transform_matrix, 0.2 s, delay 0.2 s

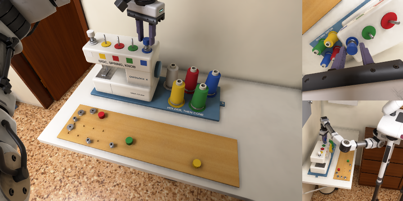R 766 116 279, 0 0 -100, 3 100 0, 36. Base. Camera 324 -201 588, 54 37 -76, 55 -83 -1
matrix: -0.999 0.034 -0.001 0.766 0.034 0.999 0.003 0.116 0.001 0.003 -1.000 0.279; gripper: 0.036
base: 0.000 0.000 0.000

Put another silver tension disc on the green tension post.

matrix: -1.000 0.012 -0.001 0.758 0.012 1.000 0.003 0.120 0.001 0.003 -1.000 0.317
